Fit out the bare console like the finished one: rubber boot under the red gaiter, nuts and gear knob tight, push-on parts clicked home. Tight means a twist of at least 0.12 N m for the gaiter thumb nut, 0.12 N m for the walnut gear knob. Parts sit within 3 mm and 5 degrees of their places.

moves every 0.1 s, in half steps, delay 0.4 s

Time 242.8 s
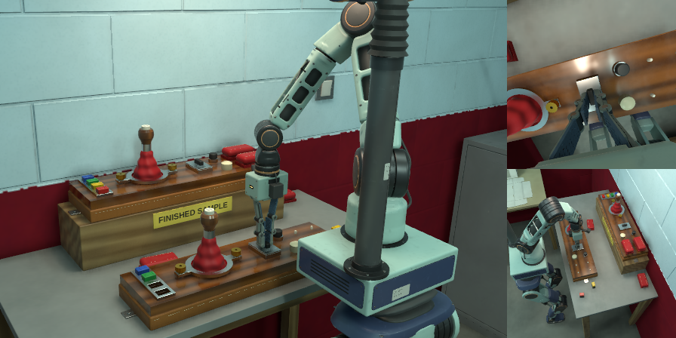C518 R514661599500600500581500558013e567522598

R500476500e521492491
R508470507
R521476518
R541486539500500500503
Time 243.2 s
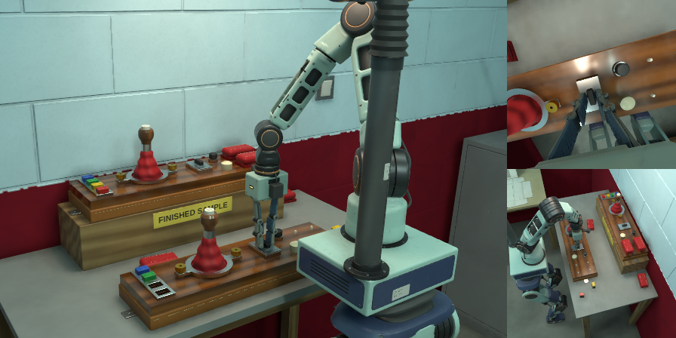C518 R514661599500600500581500558022e567522598

R561494559500500500503
R578500572500500500508e566506499
R586504579e571510503
R589508582500500500509e567514503
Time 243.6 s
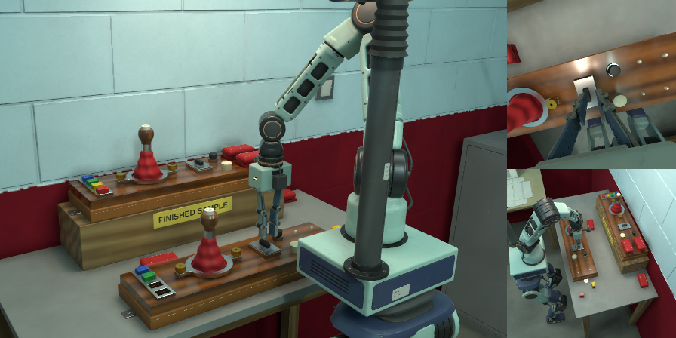C518 R517656601500600500581500558022e572520595

R589508582e563516504
R588510584503500499508e562522506
R589512582e559526509
R587516581503498499500e553528511
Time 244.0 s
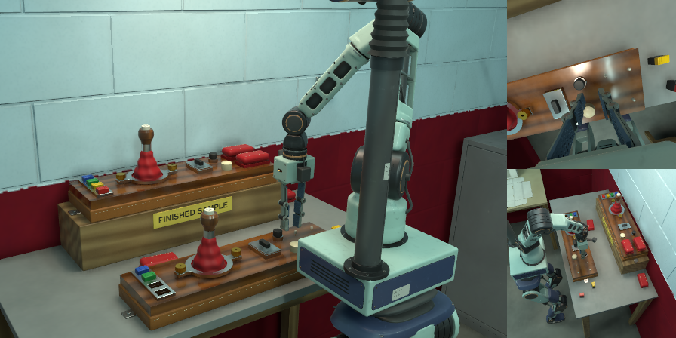C518 R534656617500600499581500558033e587521595

R584520578e549532516
R571524567e540534519
R556528551e529532519
R535528532
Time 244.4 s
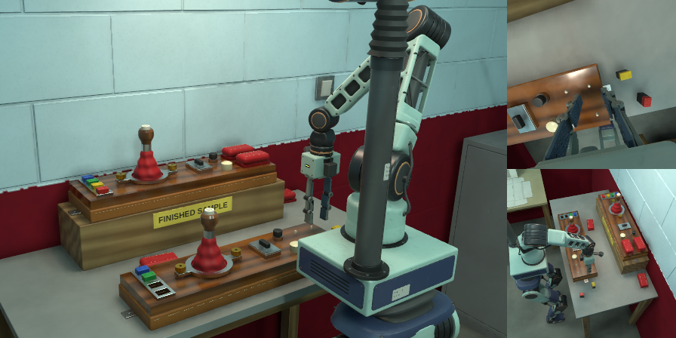C518 R554659635500600500581500558045e601526596

R514524514
R502514505
hold
R498502499
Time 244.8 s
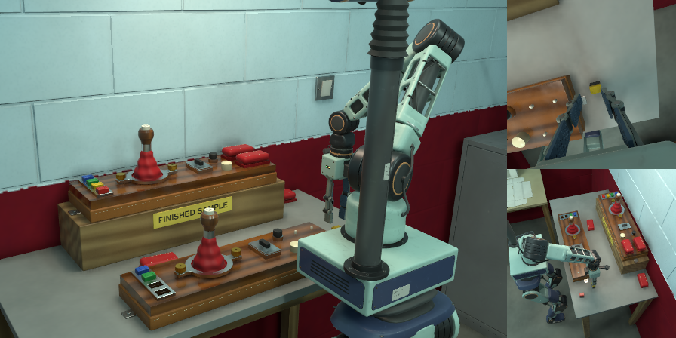C518 R569664648500600500581500559045e611534600

hold
R500500500
hold
hold
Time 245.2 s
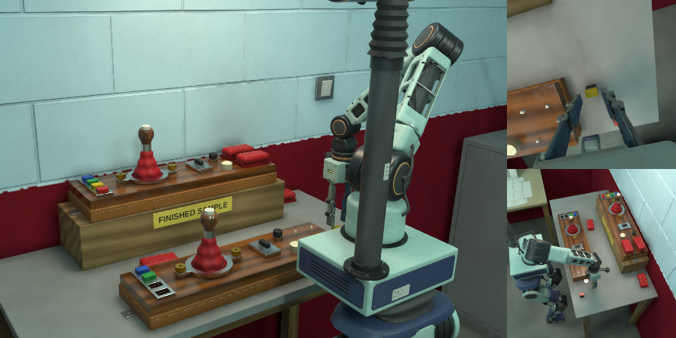C518 R570667649500600500581500559045e612536602

hold
R501512503
R501522503
R501522503
R500516500
hold
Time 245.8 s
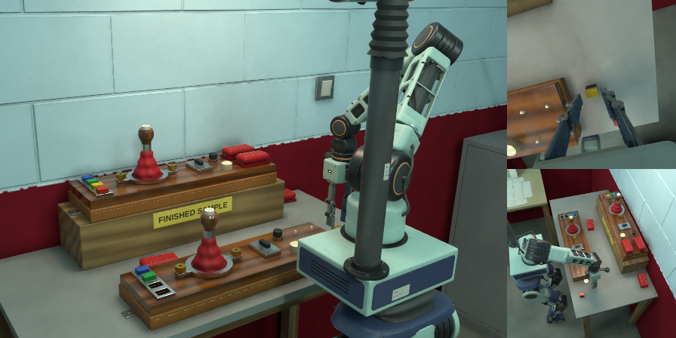C518 R569667649500600500581500559045e612536602

R500502500
R500500500
R500500500500500500475
hold
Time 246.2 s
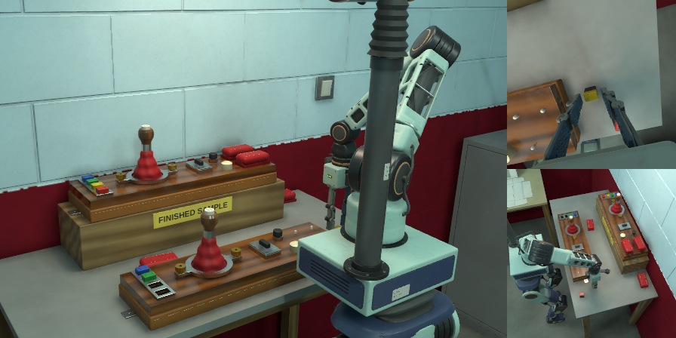C518 R570671649500600500581500559045e611538605

hold
hold
hold
hold
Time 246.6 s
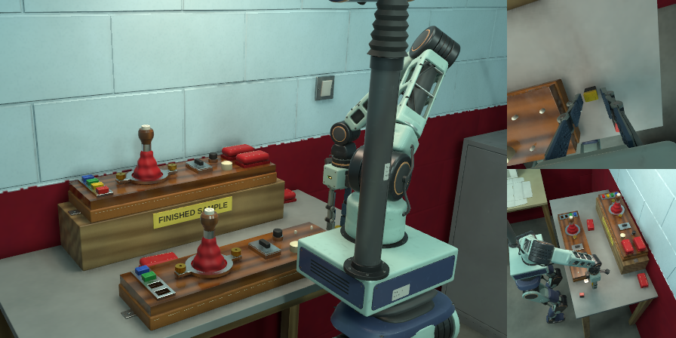C518 R570671649500600500581500559038e611538605

hold
hold
hold
hold
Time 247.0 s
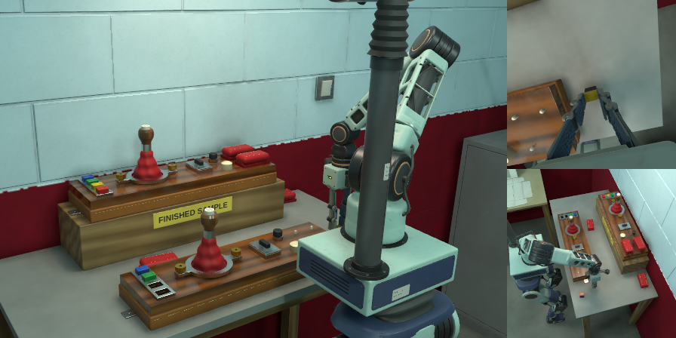C518 R570671649500600500581500559029e611538605

Re512510502
Re533526504
Re548538503
Re551544502
Re551550500
Re551554500
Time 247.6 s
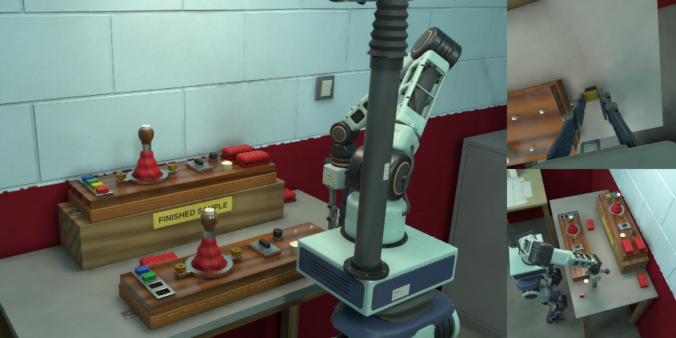C518 R570671649501600500581499559029e612539605

R502500501e549558499
R502498501e545560500
R500484500e524526494
R496464499e500486487
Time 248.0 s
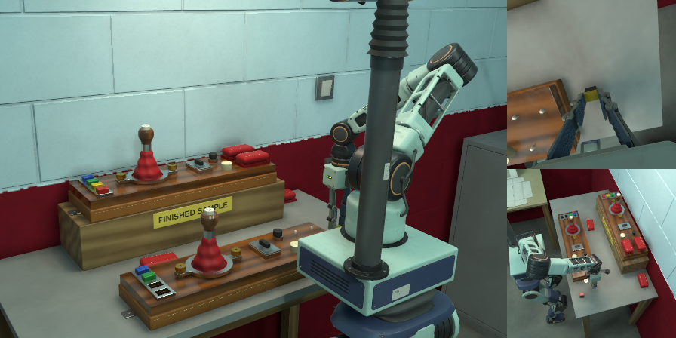C518 R570672649500600500581500559029e623548606

R484440486e491460479
R469420469e484448473
R453416448e479444471
R440424431e476446472
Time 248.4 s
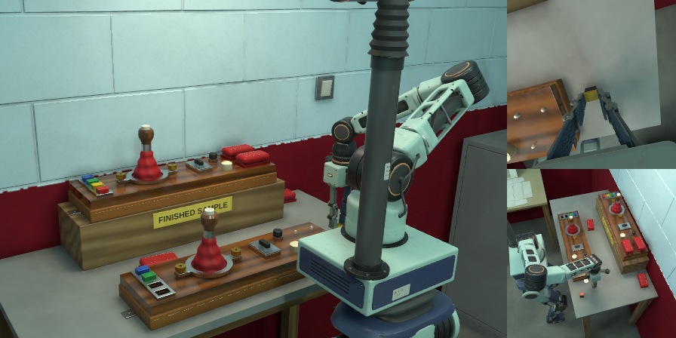C518 R570669649500600500581500559029e632558605

R435436416e474450473
R435446405e471454474
R435454399e470458476
R436460395e469462480
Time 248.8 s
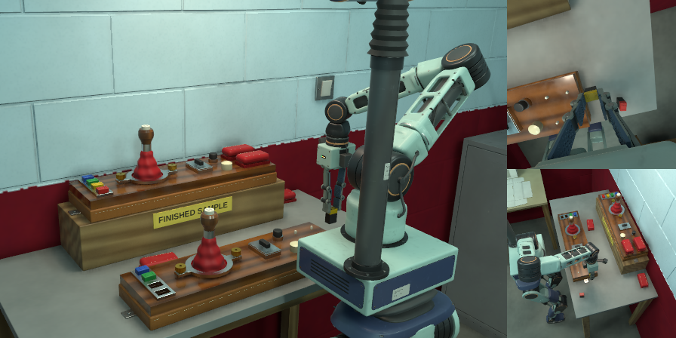C518 R562652641501600501581499559029e629547599

R436462395e467466486
R436464395e463468491
R432464396e455470496
R427464398e443470498
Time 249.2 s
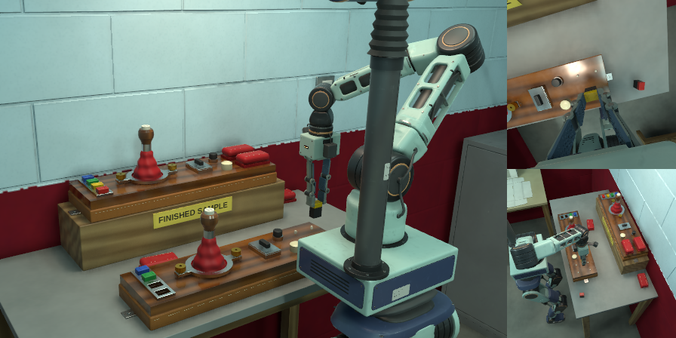C518 R547641620501600501581498559029e623536592

R420464406e429466501
R413462412e419472511
R404462420e408470507
R399464428e399466486
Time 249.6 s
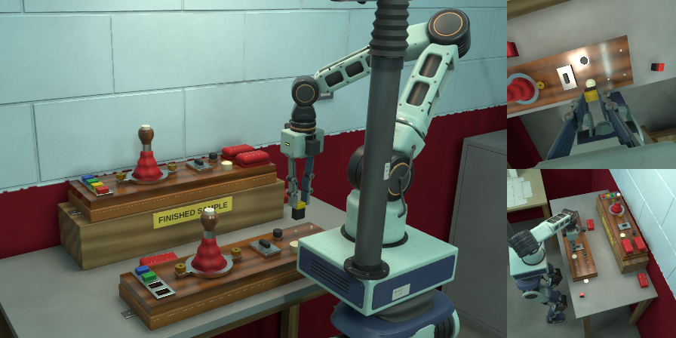C518 R533633598501600502581498559029e614527589

R392464434497502501500e393464467
R389464442
R398468454
R411472463
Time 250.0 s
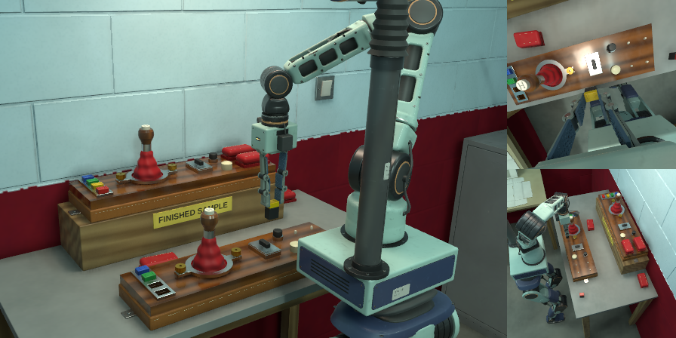C518 R514625580501600501581498559029e596520589

R422478469
R423482472
R422486469
R420492468
